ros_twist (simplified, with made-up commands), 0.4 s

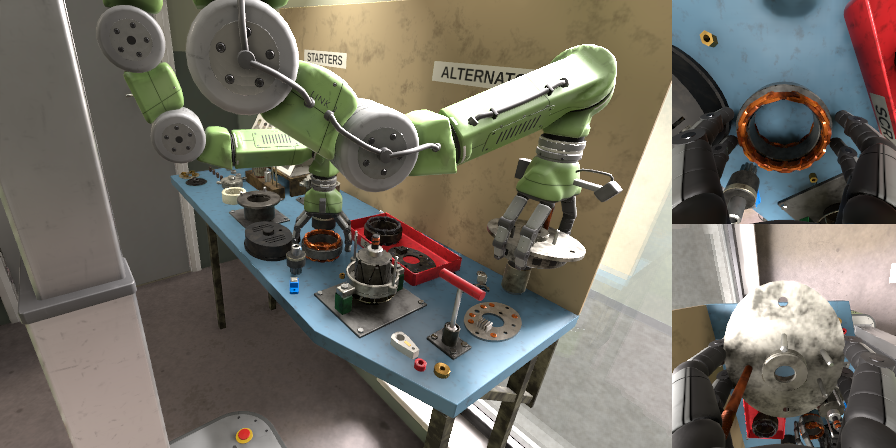R 490 -335 210, 0 0 -100, -100 0 0, 97, tips 18 -57 147, 18 56 147, -18 56 147, -18 -55 147. L 389 121 33, 0 0 -100, 81 -59 0, 113, tips 18 65 146, 18 -64 147, -18 -65 147, -18 65 147. Base. Camera -97 -591 500, 54 72 -43, 81 -58 4

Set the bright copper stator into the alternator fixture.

right_twist: {linear: {x: 0.000, y: 0.000, z: 0.000}, angular: {x: 0.00, y: 0.00, z: 0.00}}
right_gripper: {position: 0.082}
right_thumb: {thumb_x: 0.000, thumb_y: 0.000, thumb_z: 0.000}
right_index: {index_x: 0.000, index_y: 0.000, index_z: 0.000}
right_middle: {middle_x: 0.000, middle_y: 0.000, middle_z: 0.000}
right_ring: {ring_x: 0.000, ring_y: 0.000, ring_z: 0.000}
left_twist: {linear: {x: 0.000, y: 0.000, z: 0.000}, angular: {x: 0.00, y: 0.00, z: 0.00}}
left_gripper: {position: 0.091}
left_thumb: {thumb_x: -0.001, thumb_y: -0.032, thumb_z: 0.000}
left_index: {index_x: 0.000, index_y: 0.030, index_z: 0.000}
left_middle: {middle_x: 0.000, middle_y: 0.033, middle_z: 0.000}
left_ring: {ring_x: 0.000, ring_y: -0.031, ring_z: 0.000}
cmd_vel: {linear: {x: 0.000, y: 0.000}, angular: {z: 0.000}}
